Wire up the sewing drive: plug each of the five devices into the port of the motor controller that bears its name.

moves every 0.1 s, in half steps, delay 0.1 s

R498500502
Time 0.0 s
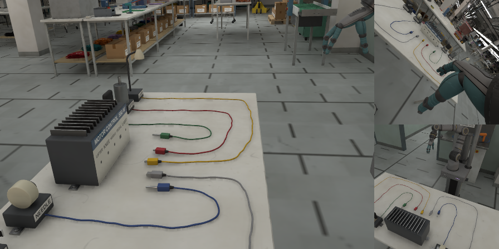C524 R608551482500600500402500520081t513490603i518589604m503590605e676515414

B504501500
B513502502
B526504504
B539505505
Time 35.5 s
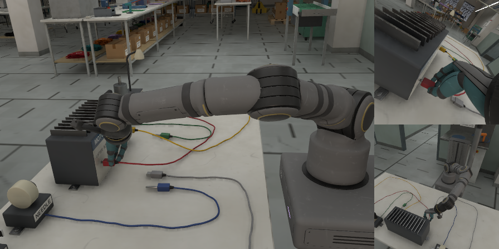C524 R450605438470595507523500597010t512526604i517550605m503547605e536548390

R494500500
hold
hold
R492500501t503521492i499486495m501492496
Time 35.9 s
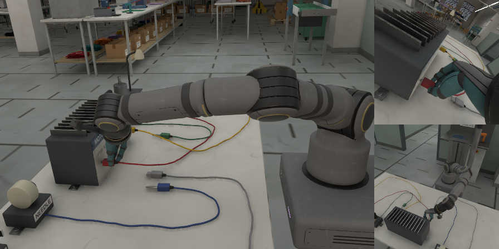C524 R450605438470595507523500597010t512526604i517550605m503547605e536549391

R490498501t504522491i499485494
R486498501
R486498499m501491496
R484498499
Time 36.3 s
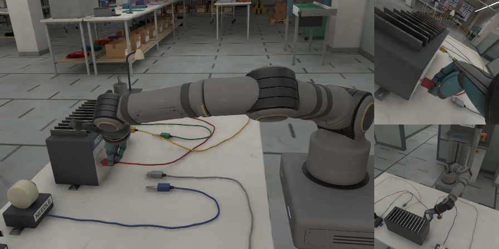C524 R449605438470595507523500597009t512527604i516550605m503547605e535549391

R482498499
hold
hold
hold
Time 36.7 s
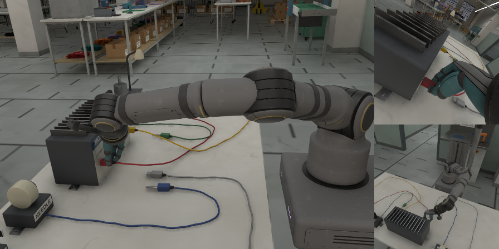C524 R448605437470595507523500597009t513527604i516551605m503547606e534550392

hold
hold
R486496501
R482496501
R480496501t503522491i501483493
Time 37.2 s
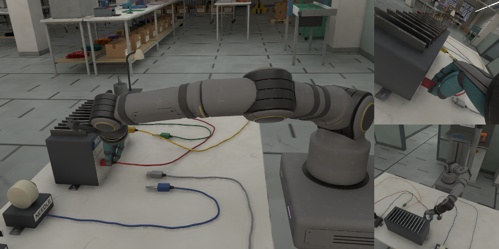C524 R448605438470595507523500597009t512527604i516551605m503547606e534550392

R482496501
R488496503
R494498502
R498498504
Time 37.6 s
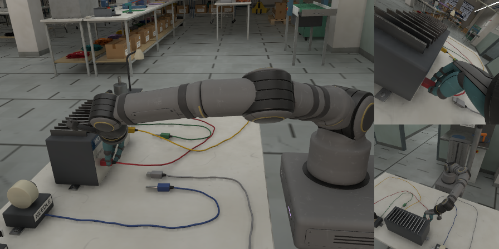C524 R448605438470595507524500597009t512527604i519551605m503547606e534550392

R500498504
R500498504
hold
hold
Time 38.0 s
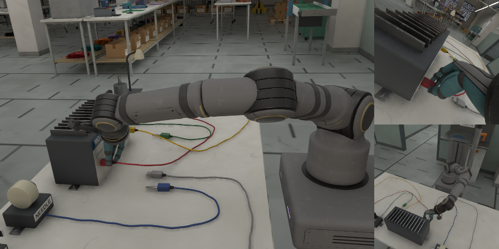C524 R448605438470595507523500597009t513527604i519550605m504547606e535549391

R498496502
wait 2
Rt501512496i499492497m500495498
Rt500499500i500499500m500499500
Ri500501500m500501500
Rt500499500i500502500m500502500
Rt500499500i500502500m500503500
Rt500498500i500502500m500503500
Rt500493500i500507500m500513500
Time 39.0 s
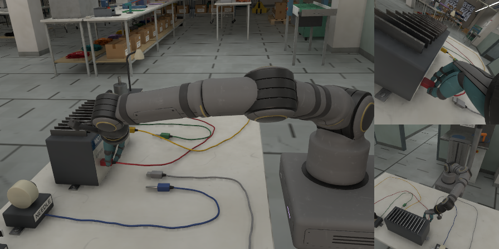C524 R448604438469595507523500597014t513524604i519553606m504549606e535549391

Ri499507500m500514499
Rt500496500m500509499
Rt500499500m500502500
Rm500498500
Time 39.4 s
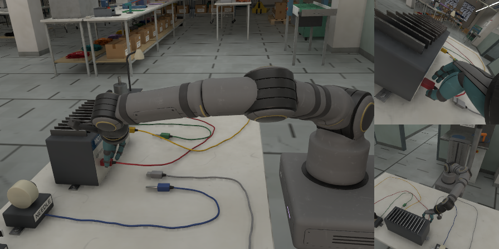C524 R448604438469595507523500597030t512518604i518560606m504561605e535549391

hold
R504494502e504490502
R508486501e510482501
R524474500
R544466499
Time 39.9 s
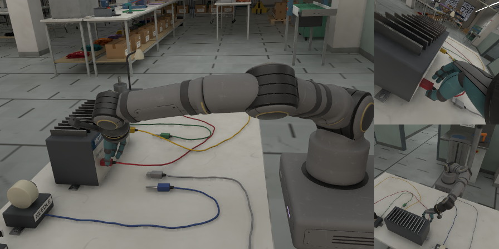C524 R449603438469595507523500597029t512518604i518560606m504560605e535548391

R570472499500502500500
R598492499500506500500
R618514499500508500500
R628526501500510500500
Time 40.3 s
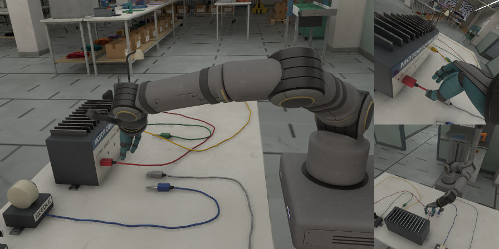C524 R462600437469595507524500597029t512518604i518560606m504560605e544541386

R616530502500508498500
R592532503500506498500e557480478
R560526504e535488487
R532516504e518494495
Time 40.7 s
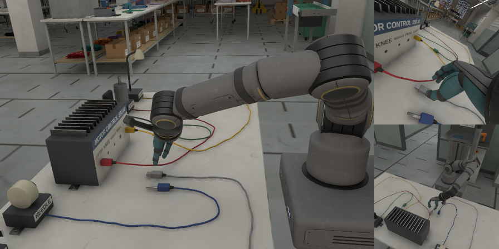C524 R481605437469595508528501596029t512518604i518560606m504560605e559535379

Re506498498
R502502502500502500500
hold
hold
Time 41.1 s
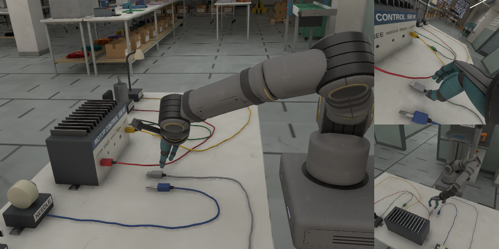C524 R483606438469595509529501596029t512518604i518560606m504560605e560534379

R490520503
R482540503500502498500
R480550505
R484546505
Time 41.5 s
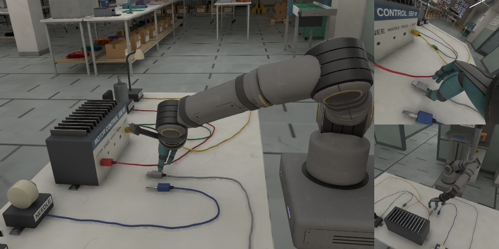C524 R481611438470595509530500595029t512518604i518560606m504560605e556538379

R492532505500502500500
R496520502
R496510502
hold
